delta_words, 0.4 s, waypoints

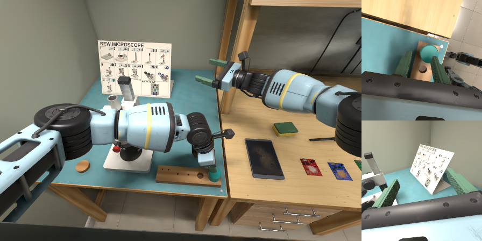R 99 348 598, -82 7 57, 55 -18 81, 102. L 117 554 304, 35 94 0, -4 1 -100, 42. Base. Head 3 47. Camera 648, 0 73 68, 100 0 0

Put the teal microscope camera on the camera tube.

R right 0 L right 6 down 25 near 20 tipaway 0 open 16 B500500500
